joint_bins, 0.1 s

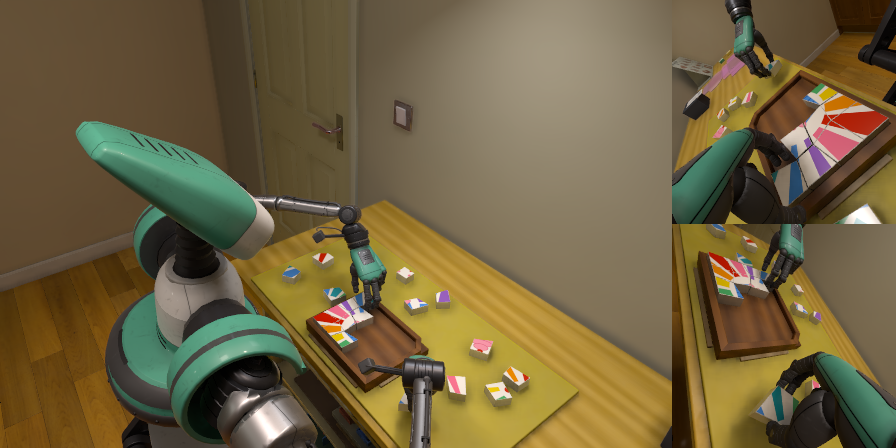R joints 67 78 -78 131 73 -45 3, 387 -167 71, 0 0 -100, 63 78 0, 38, tips 15 20 124, 24 74 126, 7 73 125, -10 41 60, -22 41 55. L joints 65 59 -68 102 103 -66 -54, 442 158 65, -1 1 -100, -3 100 1, 57, tips 16 -10 125, 24 -82 126, 7 -83 125, -9 -41 62, -21 -40 57. Torso joints 285. Base. Camera -35 -703 947, 35 76 -55, 90 -43 -2

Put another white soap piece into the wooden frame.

131 116 131 128 119 116 149 62 128 128 128 128 128 128 128 128 128 128 128 128 128 128 128 130 130 130 129 129 126 131 149 128 128 128 128 129 128 128 128 128 127 128 129 128 128 129 128 128 128 128
